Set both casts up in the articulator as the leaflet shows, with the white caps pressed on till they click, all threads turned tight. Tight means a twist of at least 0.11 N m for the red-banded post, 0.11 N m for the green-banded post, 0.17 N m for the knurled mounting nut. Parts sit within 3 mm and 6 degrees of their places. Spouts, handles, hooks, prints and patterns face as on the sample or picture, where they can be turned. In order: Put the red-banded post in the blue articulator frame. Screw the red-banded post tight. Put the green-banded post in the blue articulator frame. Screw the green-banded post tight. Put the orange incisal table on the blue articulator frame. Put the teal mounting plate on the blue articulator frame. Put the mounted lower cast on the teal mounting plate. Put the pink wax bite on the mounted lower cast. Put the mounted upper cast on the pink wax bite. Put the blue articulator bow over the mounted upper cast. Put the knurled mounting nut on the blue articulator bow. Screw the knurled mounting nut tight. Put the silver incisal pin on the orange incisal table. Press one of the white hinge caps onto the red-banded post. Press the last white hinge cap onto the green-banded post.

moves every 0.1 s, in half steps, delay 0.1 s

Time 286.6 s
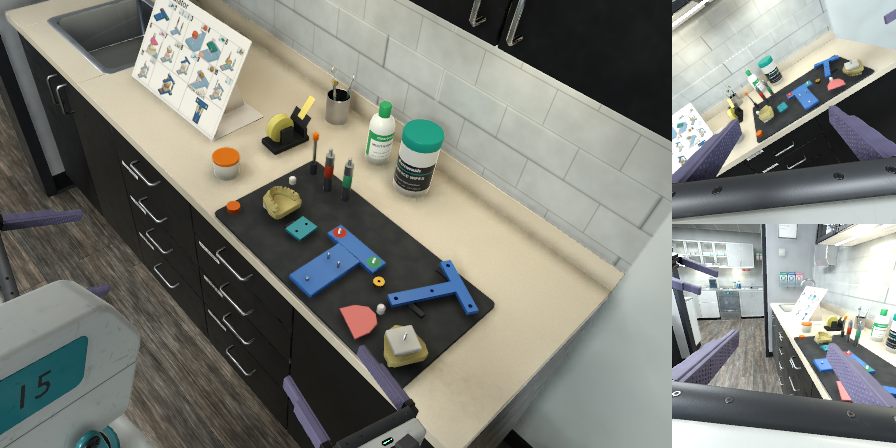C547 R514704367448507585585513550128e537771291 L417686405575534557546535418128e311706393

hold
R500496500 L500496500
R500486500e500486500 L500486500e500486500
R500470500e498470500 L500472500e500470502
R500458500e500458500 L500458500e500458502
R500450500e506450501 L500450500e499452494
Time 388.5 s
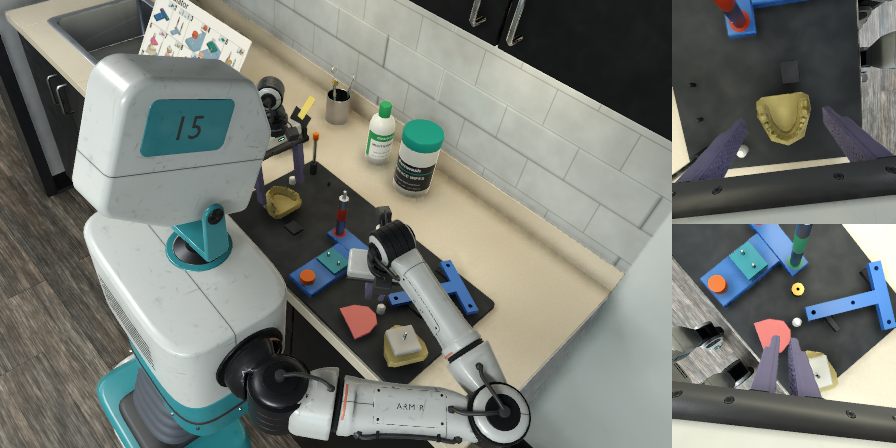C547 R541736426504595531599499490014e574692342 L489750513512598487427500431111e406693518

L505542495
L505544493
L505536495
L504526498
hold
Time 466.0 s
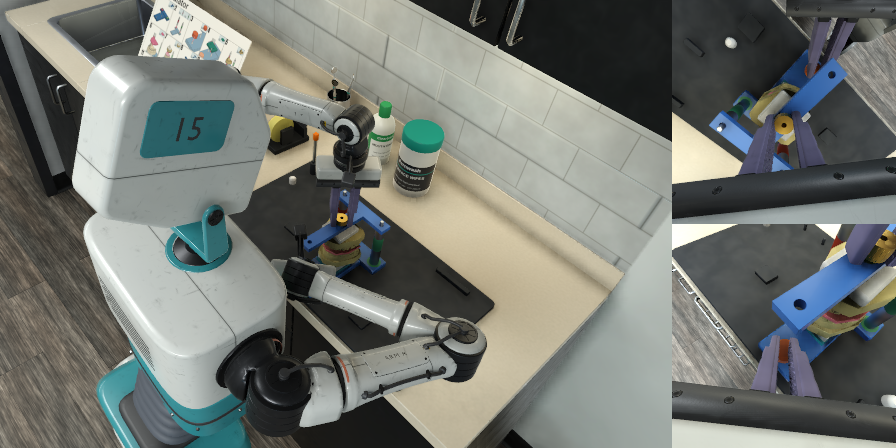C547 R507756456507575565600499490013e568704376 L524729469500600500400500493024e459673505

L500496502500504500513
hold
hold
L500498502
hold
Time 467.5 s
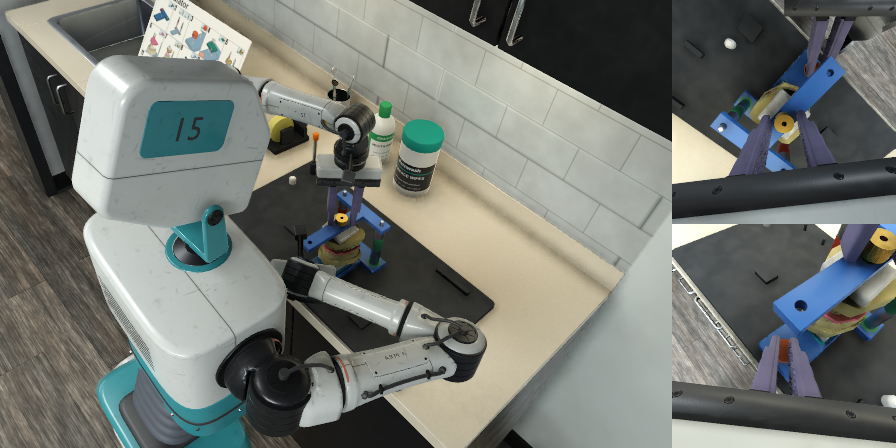C547 R507756456507575565600499490013e568704376 L524729469500600500400500495037e459673505

hold
hold
R501500494 L499486508500496498503
R500484486 L498472518502490498500
R498458468 L492472535502480498500
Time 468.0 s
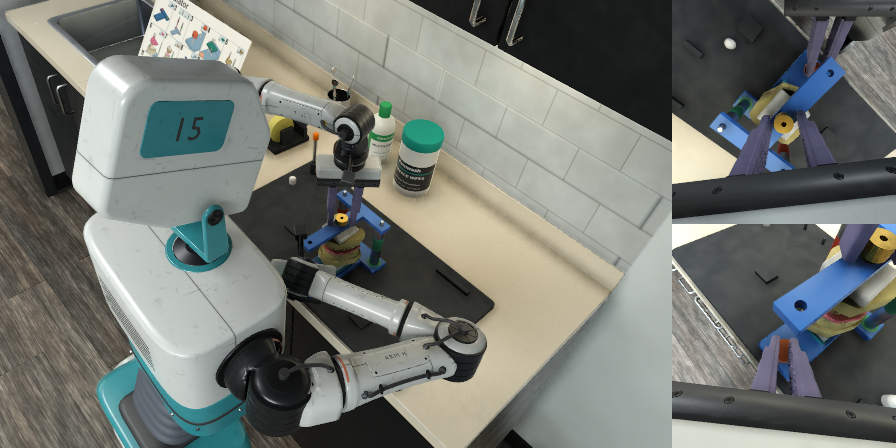C547 R507756455507576565600499490014e568703376 L524728470500600500400500494037e458672506

R497440454 L488482552502470496500e464488516
R498456468498500500500 L485490562501464494500e458490519
R501484488 L487494558502464496500
L492498535500478498500
hold
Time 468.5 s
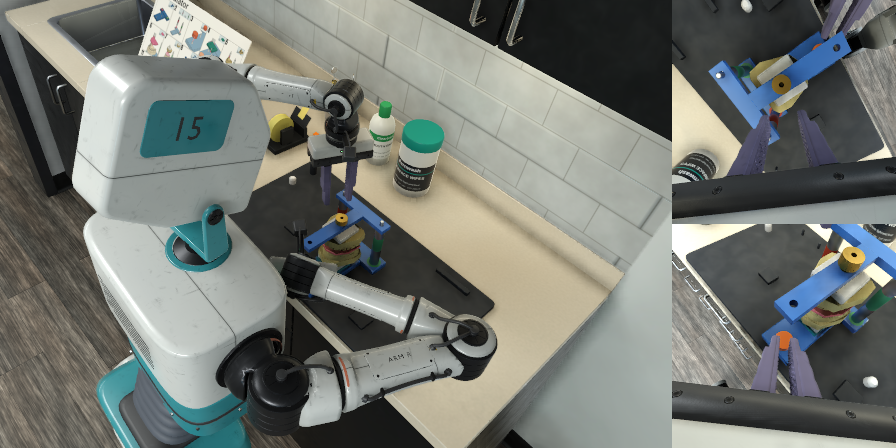C547 R506746448507577564600499490014e570697373 L521723483504600502406504467040e450670509

hold
hold
hold
hold
R520504496496504502500 L499494510500492498500
R543508487492508503522 L495486523500484498500
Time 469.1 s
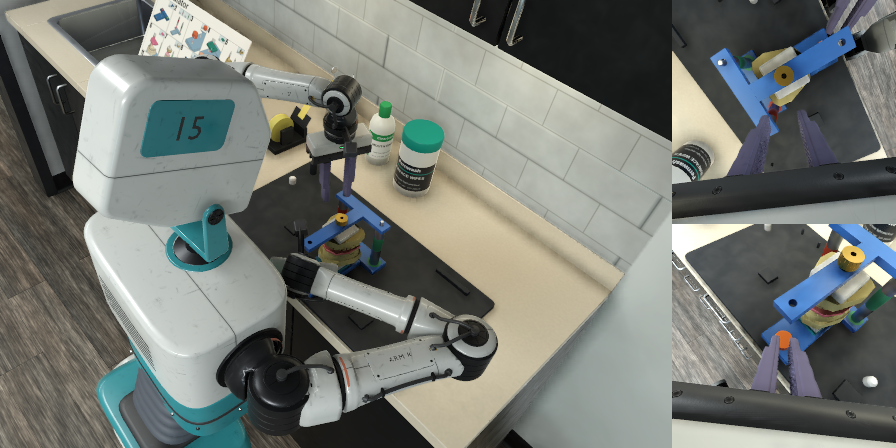C547 R506746448507577564600499490014e570697373 L520723484504600502407504465040e449670510

R570512478485512506500e518486431 L491486539502476496500
R591514469479516507500e518480417 L490490552502470496500
R601512466477520507500 L488494556499466494500
R602514464475522507500 L488498554499464494500
R603516466474522505500 L488500552499464494500
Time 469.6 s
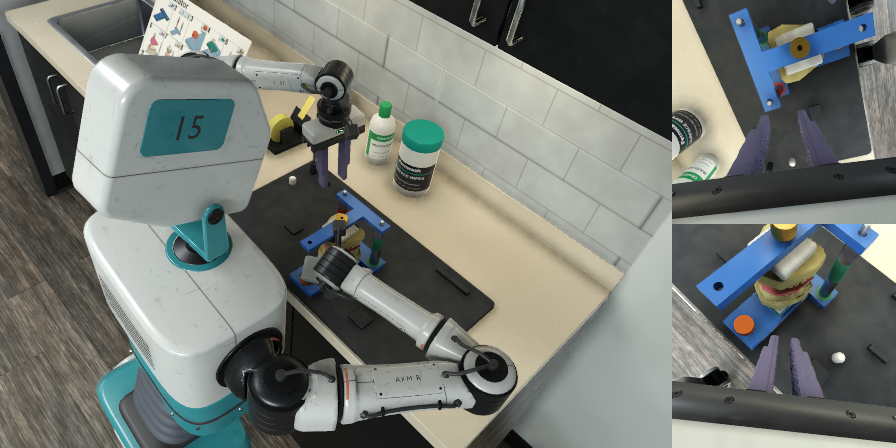C547 R526749442510586550597502478028e574694356 L518720495507600503418508444040e442669512

R595520471476520503500 L490500552499464494490
R572524481484516502500 L490500550499464494500
R545524491490510501500 L490502548497464494500
R520516496 L490502548497466492500
R506506499498502498500 L490502548499466492500
